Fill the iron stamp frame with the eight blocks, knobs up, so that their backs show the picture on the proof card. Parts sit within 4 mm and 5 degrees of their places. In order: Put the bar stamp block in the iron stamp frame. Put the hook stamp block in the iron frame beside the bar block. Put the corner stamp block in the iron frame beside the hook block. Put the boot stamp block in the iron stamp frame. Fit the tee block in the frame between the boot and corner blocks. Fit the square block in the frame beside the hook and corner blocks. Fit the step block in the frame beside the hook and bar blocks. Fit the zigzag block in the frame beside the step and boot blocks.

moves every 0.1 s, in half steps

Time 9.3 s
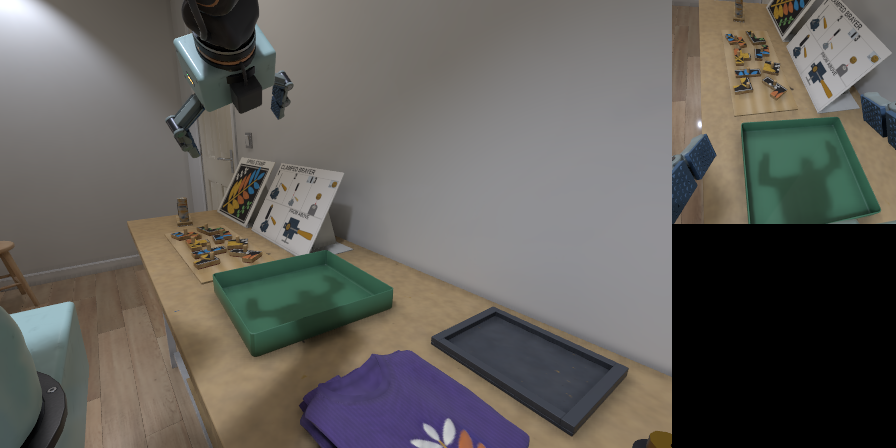C515 R458498393479549584581460543138e441413269

hold
B500501500
B500503500
B500506500
B500510500
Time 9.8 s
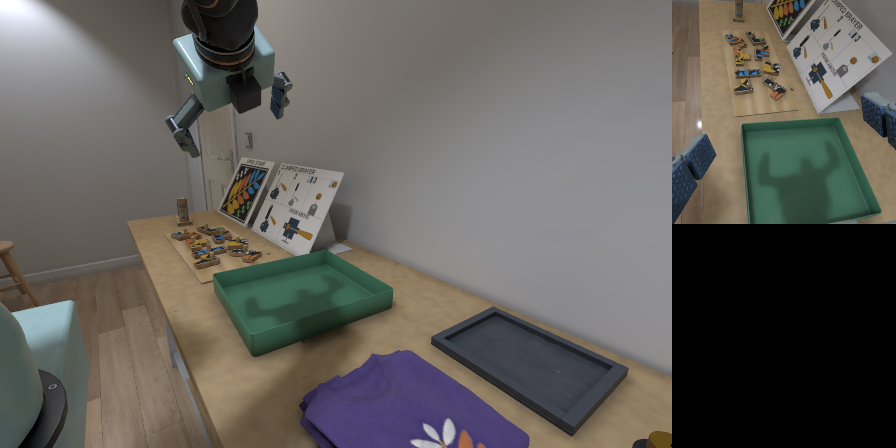C515 R458497394479549584581460543138e441413270

B500514501
B500516501
B500519501
B500522501
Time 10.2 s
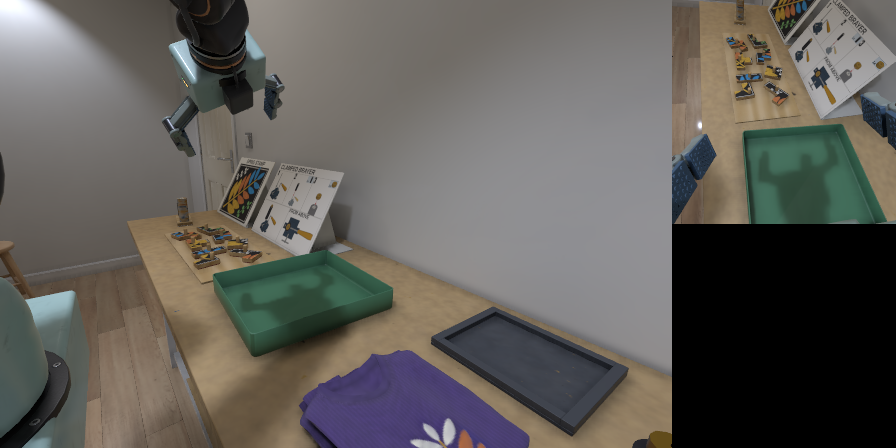C515 R454498400479549584581460544138e437413275

B500525501
B500527501
B500529501
B500531501
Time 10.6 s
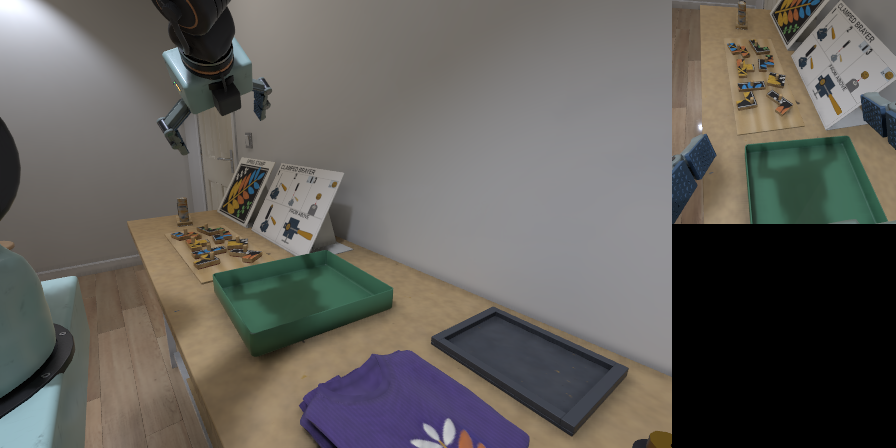C515 R447498410479549584581460544138e430413285

B500533501
B500535501
B500536501
B500538501
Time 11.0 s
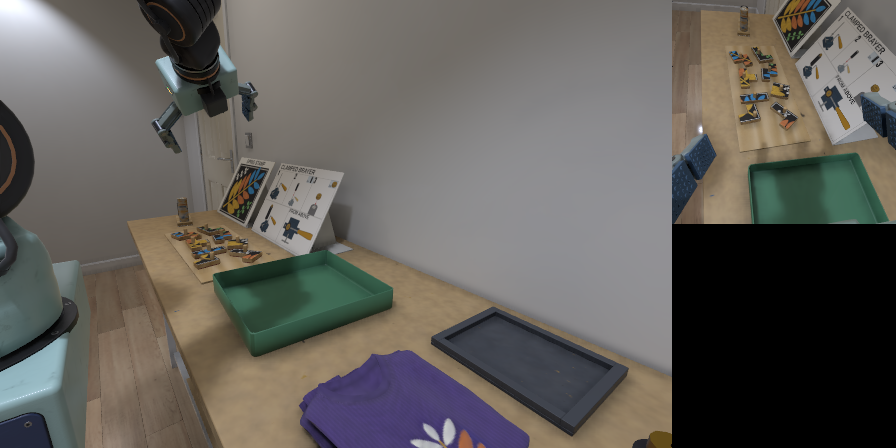C515 R439497420478549584580460544138e422413297

B499539501
B499539502
B500540502
B500540502
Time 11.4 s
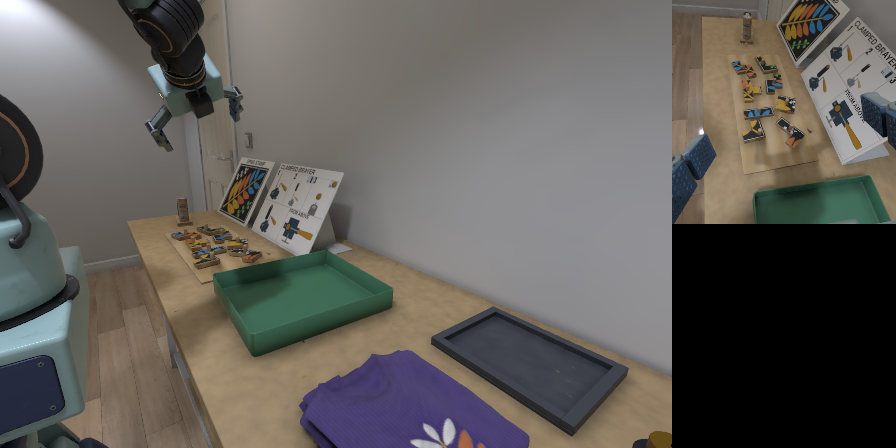C515 R427497436478549584580460544138e412413311

B500540501
B500539501
B500538501
B500536501
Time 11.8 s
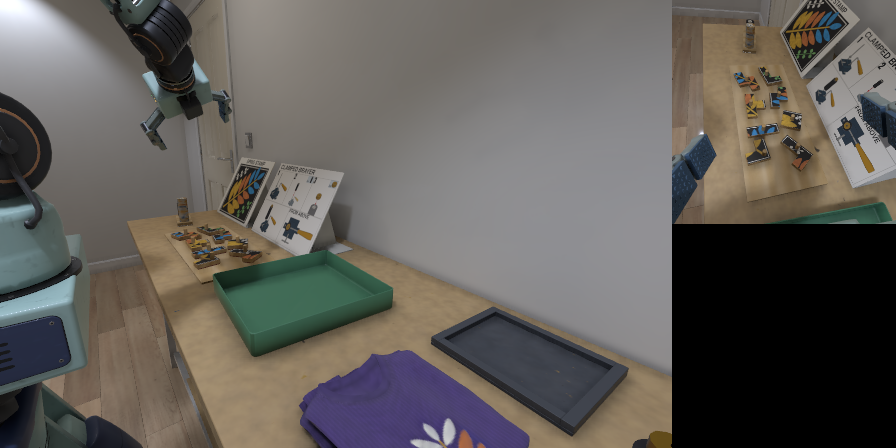C515 R418498449478549584580460545138e402413325

B500535501
B500534502
B500532502
B500530501
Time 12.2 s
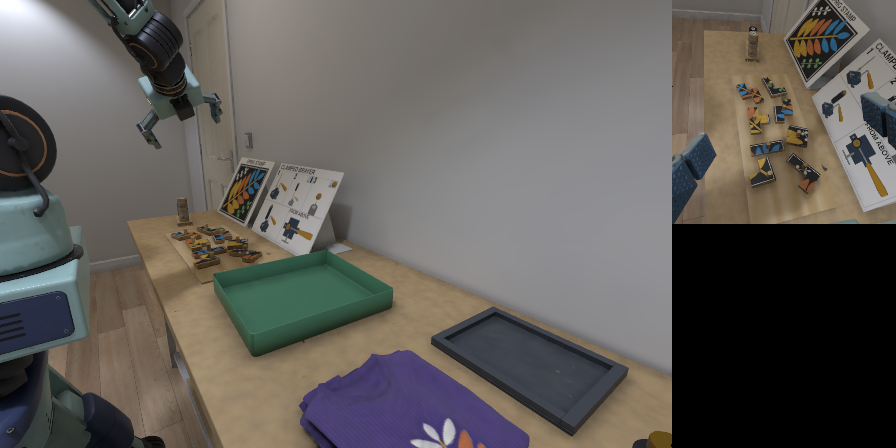C515 R408498463477549584580460545138e394413337

B500528501
B500525501
B500523501
B500520500
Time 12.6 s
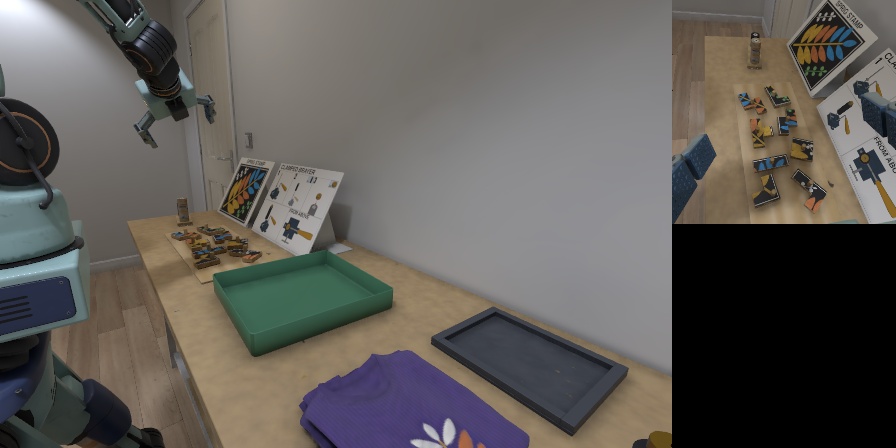C515 R401498472477549584580460545138e387413347

B500517500
B500514501
B500511501
B500508500
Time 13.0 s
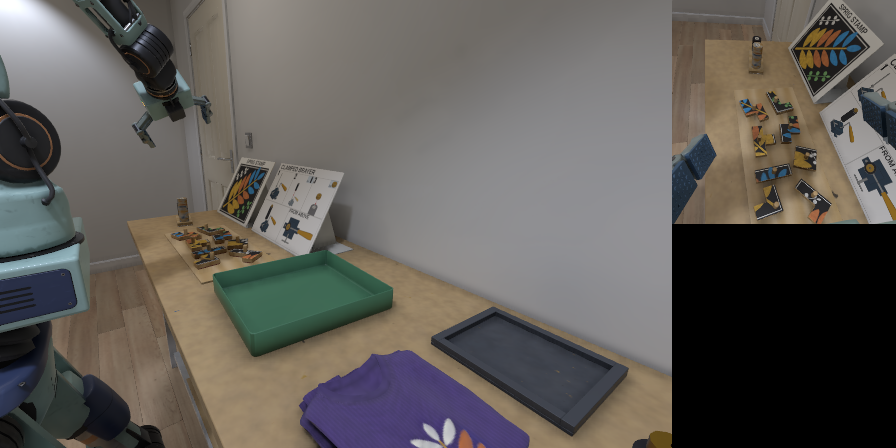C515 R397498477477549584580460545138e384413352

hold
B500502500
hold
hold
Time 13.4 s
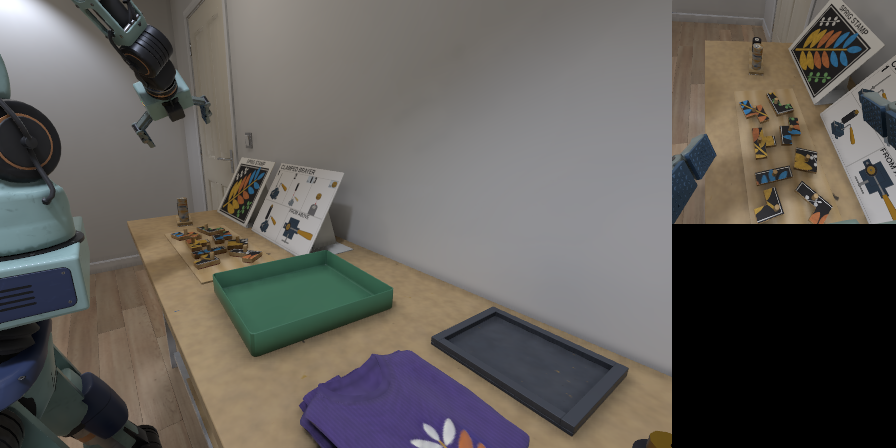C515 R397498478477549584580460545138e383413353

hold
R501512502498502501460
R501528506495504503460
R502556513492506506460
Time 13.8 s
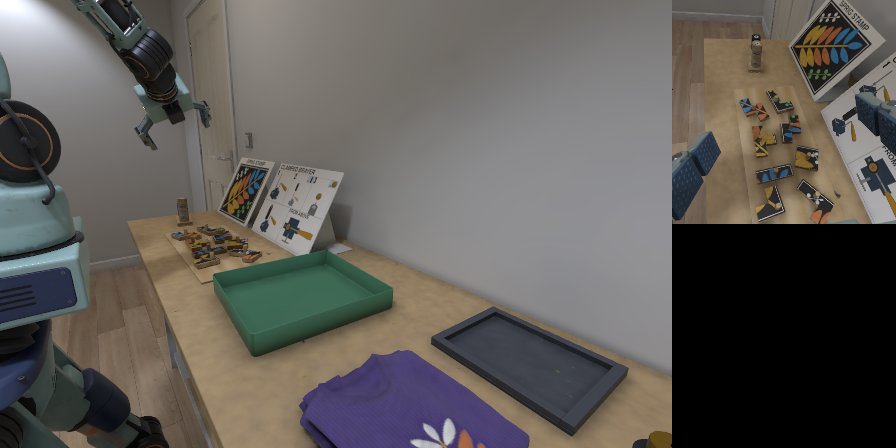C515 R397500478478551583581462545125e383412355

R503578516489508510460
R504596518487510511460
R505606520486512511460
R505612520484512512461
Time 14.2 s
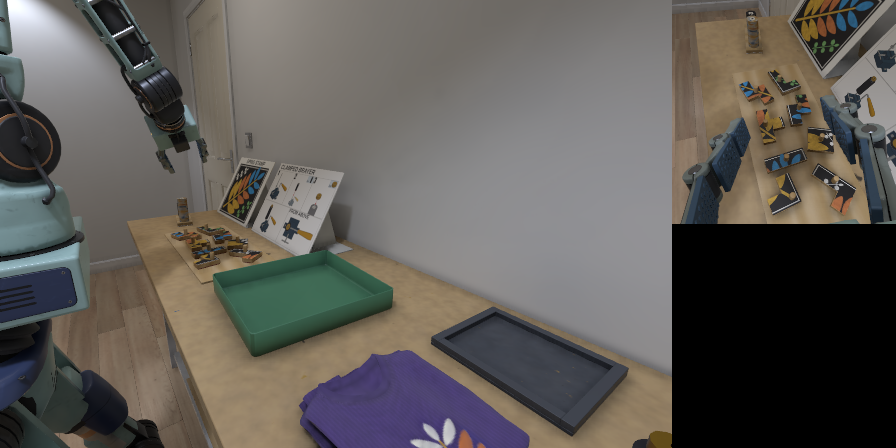C515 R397517482479555581585470543076e387412377

R506612522484512512500
R506610522485514514500
R506608522486514513500
R505608520486512513500e513556618
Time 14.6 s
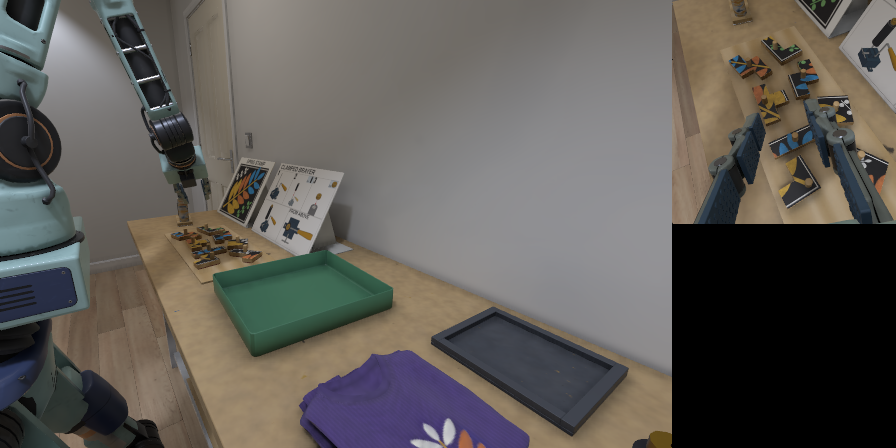C515 R399544487480563575592486536044e392420405

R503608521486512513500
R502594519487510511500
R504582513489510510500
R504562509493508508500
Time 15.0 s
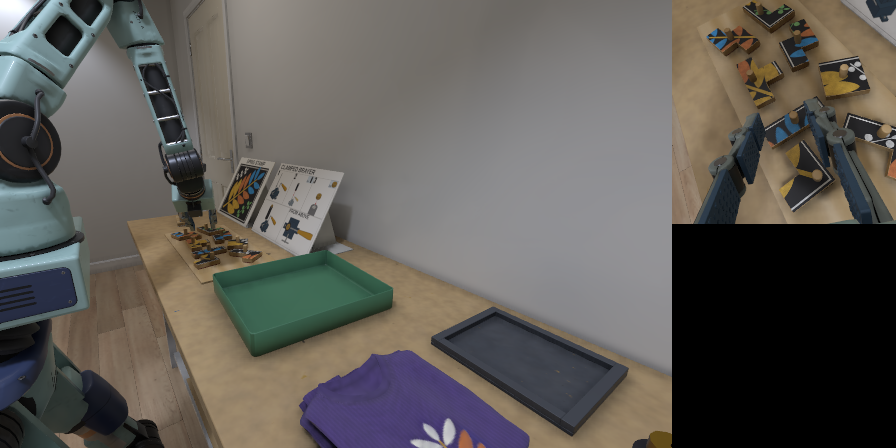C515 R399564491479567571595497531044e395434426

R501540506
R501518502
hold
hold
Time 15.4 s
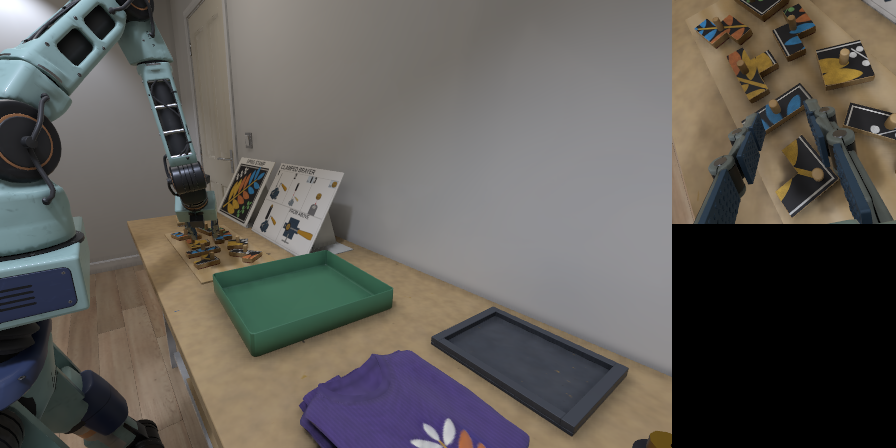C515 R400572492479568570596500528044e396438430

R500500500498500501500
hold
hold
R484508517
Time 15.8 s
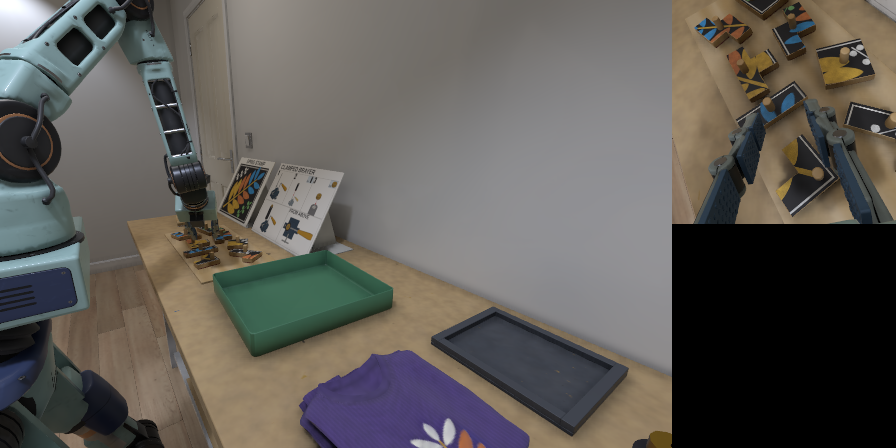C515 R400572492479569570596500528044e396438430

R467516534
R461520539
R467518532499500498492
R480520523
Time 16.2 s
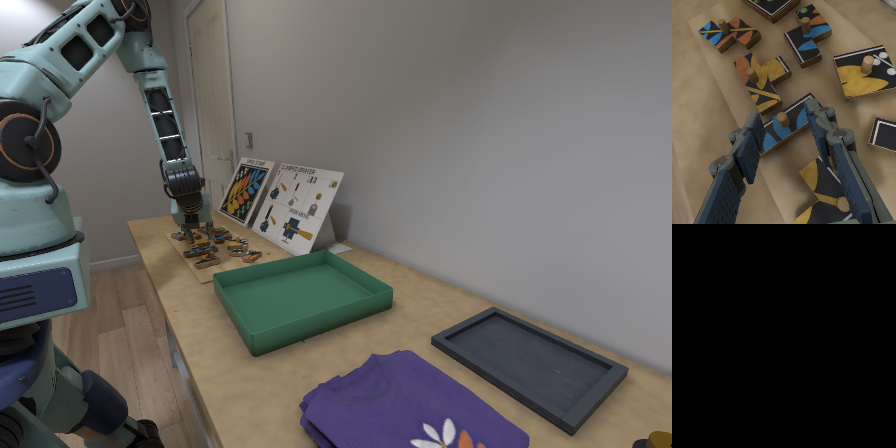C515 R393575500479569569596500528042e392442434

R489524514502500499485
R495526513
R497524512
R498518510
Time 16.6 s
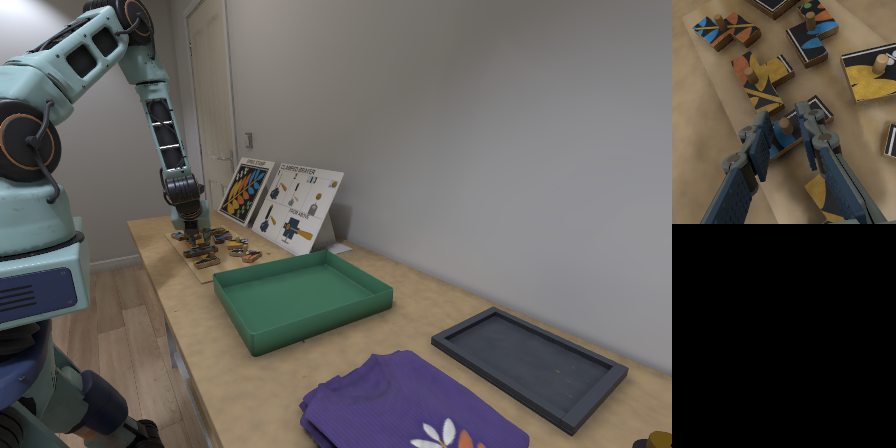C515 R391581503480568570596500528027e391447439

R497514504
hold
R500502500
hold
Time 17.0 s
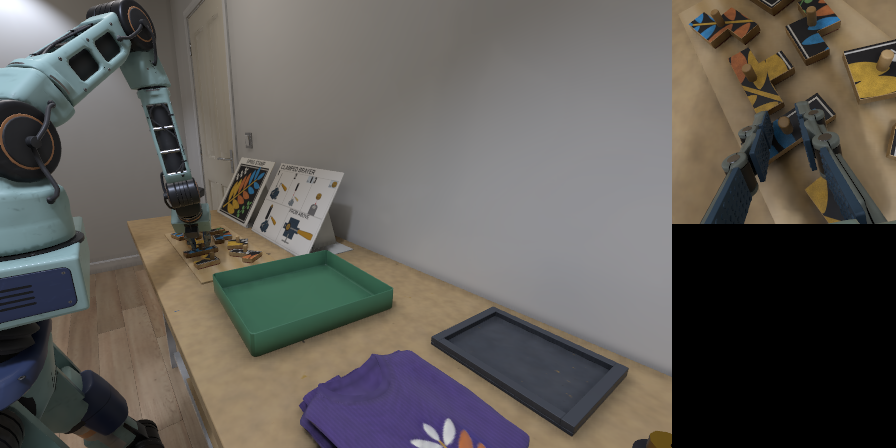C515 R391583503480568570596499528027e391449440

R503500501500502500473
hold
R500500500
hold
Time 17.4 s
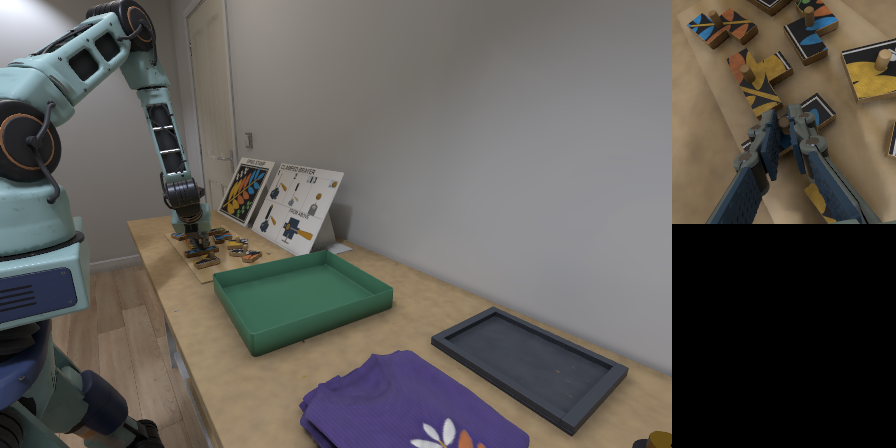C515 R391583503480568570596499528011e391449440

hold
hold
hold
hold
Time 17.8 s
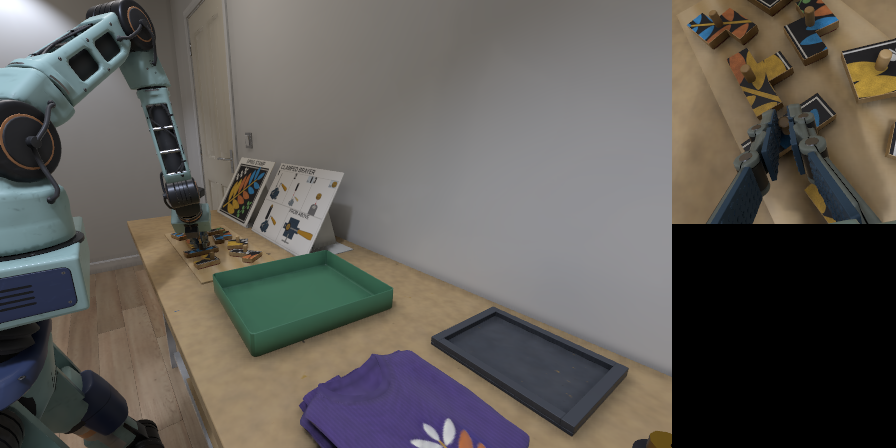C515 R391583503480568570596499528011e390449440

R500482500
R502462499
R514446491498502501500
R529440482500506500500
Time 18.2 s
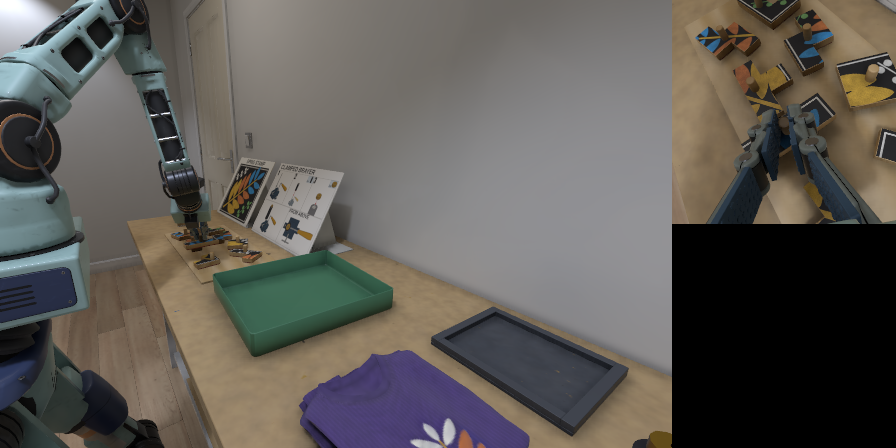C515 R392575503481569570596500527011e391442435

R555448467500512500500
R577462454500518500500
R599476443501522502500e529476468
R607486437500524500500
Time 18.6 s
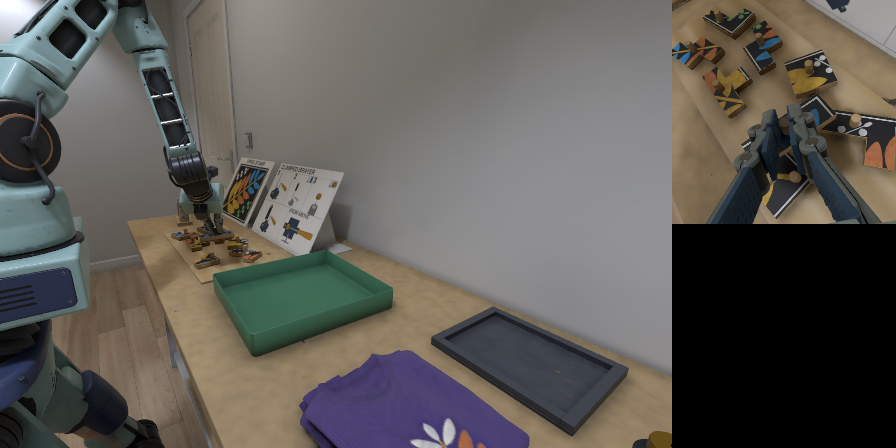C515 R411566491491568572599500512011e396434426

R614494433500526500500
R613498434500526500500
R616502433500526500500
R614502432500526500500
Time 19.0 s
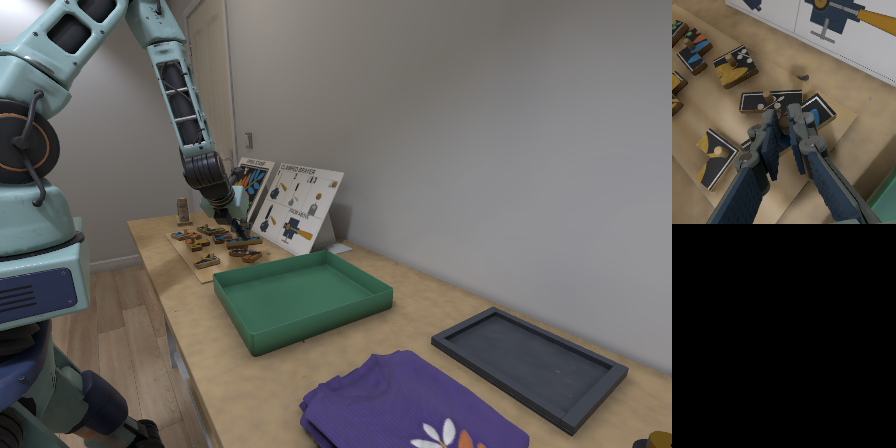C515 R436566476505568573600500493011e406433421

R613500434500526500500
R614500433499528498500
R616500433499528498500e542508486
R614500433500526500500e542510486
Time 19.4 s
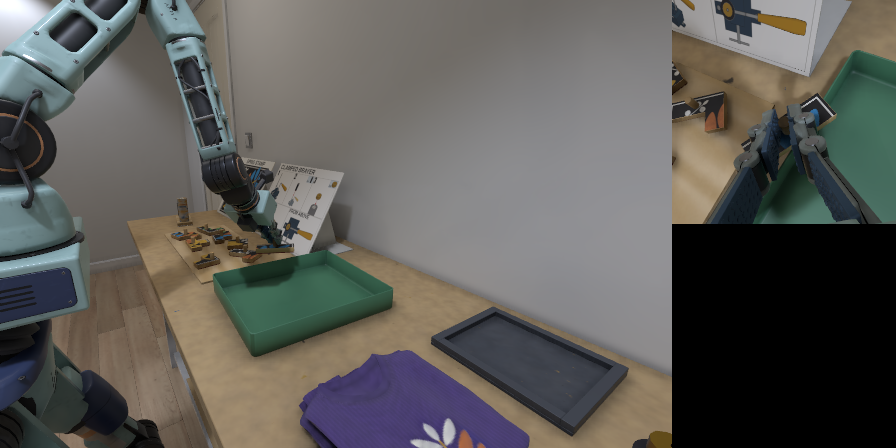C515 R461565461519568570596500474011e416434418

R614500432500526500500e545512483
R615500431500526500500e545512483
R616500433499528498500
R613500434499528498500
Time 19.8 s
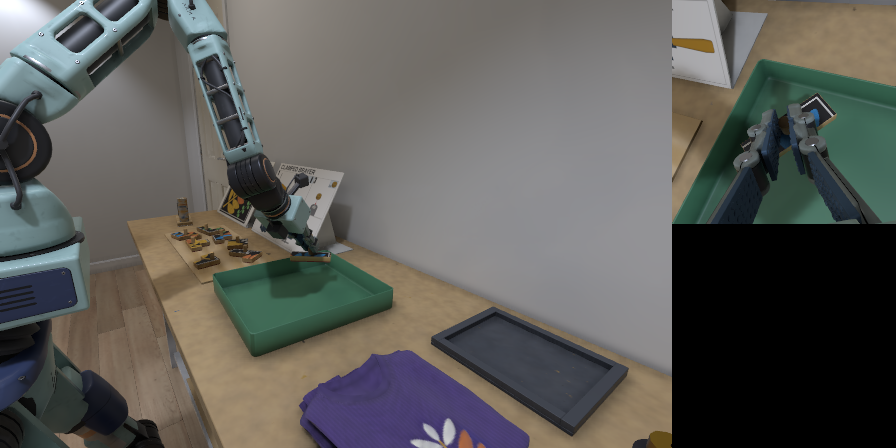C515 R486566446533568565589500455011e426438414

R615500431499528498500
R614500432500526500500
R615500431500526500500
R614498432499526498500e538524486
